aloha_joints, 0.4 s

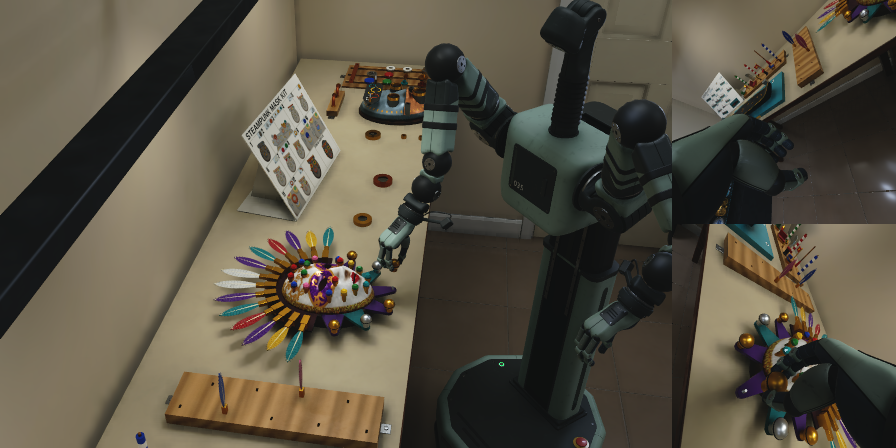R joints 143 -3 26 130 23 21 15, 451 -89 121, 1 0 -100, 100 9 1, 19, tips 12 23 105, 21 53 106, 6 54 105, -8 36 48. L joints 158 10 -70 123 -57 -17 -49, 353 439 240, 0 1 -100, -98 18 0, 27, tips 13 -20 104, 18 -58 105, 3 -59 105, -10 -59 102. Torso joints 773. Base. Camera 1237 1047 1249, -39 -71 -59, -87 49 -1
[2.764, 0.169, -1.219, 2.147, -0.990, -0.300, -0.853, 0.33, 0.013, -0.020, 0.104, 0.018, -0.058, 0.105, 0.003, -0.059, 0.105, -0.010, -0.059, 0.102, 2.501, -0.052, 0.460, 2.261, 0.403, 0.374, 0.261, 0.23, 0.012, 0.023, 0.105, 0.021, 0.053, 0.106, 0.006, 0.054, 0.105, -0.008, 0.036, 0.048, 0.773, 0.000, 0.000, 0.000]

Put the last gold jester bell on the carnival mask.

[2.764, 0.171, -1.219, 2.145, -0.991, -0.301, -0.852, 0.33, 0.013, -0.019, 0.104, 0.018, -0.059, 0.105, 0.003, -0.059, 0.105, -0.010, -0.059, 0.103, 2.465, -0.068, 0.455, 2.248, 0.405, 0.399, 0.269, 0.05, 0.013, 0.031, 0.103, 0.020, 0.049, 0.105, 0.005, 0.051, 0.104, -0.008, 0.036, 0.048, 0.773, 0.000, 0.000, 0.000]
